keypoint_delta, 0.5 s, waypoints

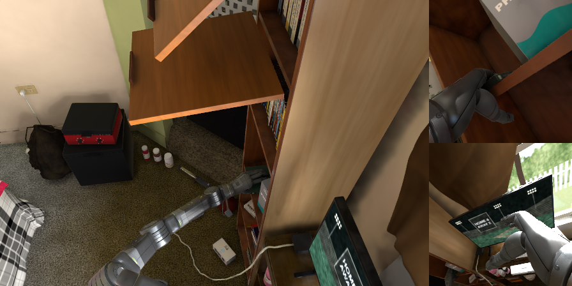R 144 812 84, 20 45 87, 98 -2 -22, 96, tips 15 -12 123, 21 106 124, 4 106 125, -13 107 122, -28 104 102. L 197 1277 809, 82 49 29, -46 87 -16, 87, tips 15 3 124, 21 -99 124, 4 -99 125, -12 -98 121, -27 -98 106. Camera 1253, -1 77 64, 100 1 0

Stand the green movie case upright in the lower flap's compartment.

R501500501499501499499501499 L445502486505489503492516499t500500500i499505501m500505501r500501500l500500500
